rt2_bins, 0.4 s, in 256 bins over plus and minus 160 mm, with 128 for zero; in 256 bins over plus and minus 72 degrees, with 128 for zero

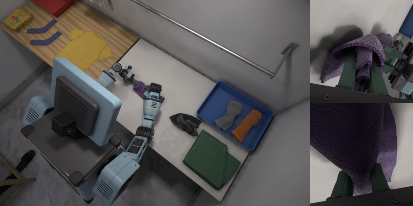R 565 46 23, 1 43 -90, -100 3 0, 23. L 567 132 40, 8 -85 -52, 16 -50 85, 16. Base. Camera 202 -385 1267, 25 25 -94, 61 -79 -5

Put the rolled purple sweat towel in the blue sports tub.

0 128 128 128 128 128 128 209 127 136 132 128 128 128 202 128 128 128
